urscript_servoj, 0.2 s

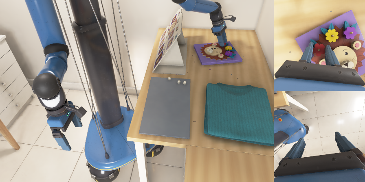R joints 16 -1 110 4 -104 115, 430 -301 176, 9 4 -99, 76 -64 5, 94. L joints 92 32 36 25 -61 102, 145 755 47, 37 17 -91, 42 -91 0, 39. Torso joints 790. Base. Camera 977 -297 794, -67 33 -67, 50 86 -8
servoj([0.2776, -0.0193, 1.9204, 0.0627, -1.8209, 2.0081]) # right
rq_move(0) # right
servoj([1.6044, 0.5531, 0.6304, 0.4441, -1.0586, 1.7728]) # left
rq_move(149) # left
set_torso([0.790])
set_base([0.000, 0.000, 0.0000])

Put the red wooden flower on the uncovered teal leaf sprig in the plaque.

servoj([0.2755, -0.0196, 1.9219, 0.0618, -1.8218, 2.0100]) # right
servoj([1.6042, 0.5604, 0.6124, 0.4465, -1.0494, 1.7681]) # left
rq_move(108) # left
set_base([0.000, 0.000, 0.0001])
